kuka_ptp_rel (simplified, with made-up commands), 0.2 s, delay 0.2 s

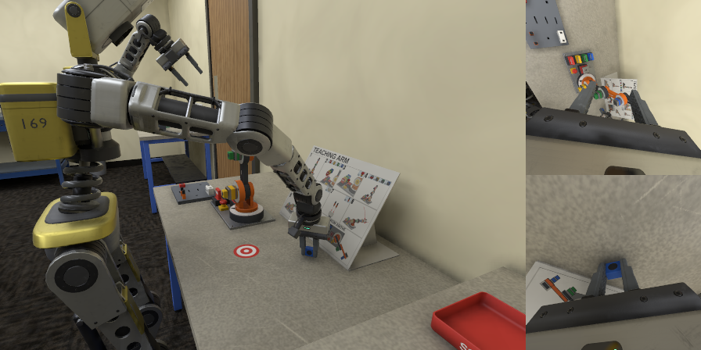R joints 80 18 -134 54 -61 35 161, 557 -180 757, 15 15 -98, -71 71 0, 25. L joints 122 82 -69 132 -81 101 121, 343 311 1264, 64 0 -77, 73 -33 61, 60. Torso joints 464. Base. Camera 114 -858 1242, 38 88 -29, 92 -40 -1

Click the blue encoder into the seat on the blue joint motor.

R: PTP_REL {A1 1.71, A2 2.24, A3 4.14, A4 6.54, A5 -9.95, A6 2.81, A7 -6.14}
R: GRIP(15.2)
L: PTP_REL {A1 -0.17, A2 0.24, A3 -0.11, A4 0.20, A5 -0.13, A6 -0.25, A7 -0.05}
SET_torso({t1 1.4})
